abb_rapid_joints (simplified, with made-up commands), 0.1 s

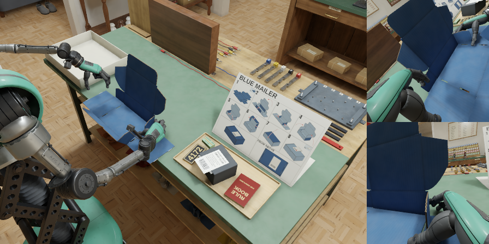R joints 10 26 -28 71 117 -21 -45, 504 -116 840, 19 75 -63, 96 -2 27, 88, tips 28 -5 125, 21 96 127, 4 98 125, -12 94 122, -27 95 107. L joints 21 59 -41 108 60 -45 6, 442 199 934, -4 -12 -99, -86 51 -3, 77, tips 15 -1 125, 24 -93 125, 6 -92 125, -9 -40 66, -21 -39 59. Torso joints 400. Base. Camera -26 -940 1847, 47 53 -71, 74 -67 0
T_ROB_R: MoveAbsJ [9.6,26.4,-28.4,71.1,117.1,-21.5,-44.7], v10, fine, tool0;
T_ROB_R: g_MoveTo 87.8;
T_ROB_R: Set_thumb [27.9,-5.5,124.7];
T_ROB_R: Set_index [20.8,96.3,127.0];
T_ROB_R: Set_middle [4.0,98.3,125.0];
T_ROB_R: Set_ring [-12.3,94.0,121.5];
T_ROB_R: Set_little [-27.4,94.8,106.7];
T_ROB_L: MoveAbsJ [20.9,58.6,-41.4,107.7,59.7,-44.7,6.0], v10, fine, tool0;
T_ROB_L: g_MoveTo 76.5;
T_ROB_L: Set_thumb [15.0,-0.9,124.5];
T_ROB_L: Set_index [23.9,-92.6,124.9];
T_ROB_L: Set_middle [6.4,-92.3,125.2];
T_ROB_L: Set_ring [-9.5,-40.4,65.5];
T_ROB_L: Set_little [-21.5,-38.6,59.2];
Set_torso [399.7];
Set_base [0.0,0.0,0.0];

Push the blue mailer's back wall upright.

T_ROB_R: MoveAbsJ [8.7,24.4,-26.7,70.1,117.4,-21.9,-48.7], v80, fine, tool0;
T_ROB_R: g_MoveTo 89.7;
T_ROB_R: Set_thumb [15.4,-7.8,124.2];
T_ROB_R: Set_index [21.4,99.1,125.2];
T_ROB_R: Set_middle [4.1,98.5,125.0];
T_ROB_R: Set_ring [-12.4,94.5,121.5];
T_ROB_L: MoveAbsJ [19.7,56.0,-38.7,103.3,54.3,-45.3,20.1], v200, fine, tool0;
T_ROB_L: g_MoveTo 76.3;
T_ROB_L: Set_thumb [14.9,-1.2,123.7];
T_ROB_L: Set_middle [6.3,-92.7,124.9];
T_ROB_L: Set_ring [-9.5,-40.4,65.4];
T_ROB_L: Set_little [-21.3,-38.8,58.5];
Set_base [0.1,0.0,0.0];
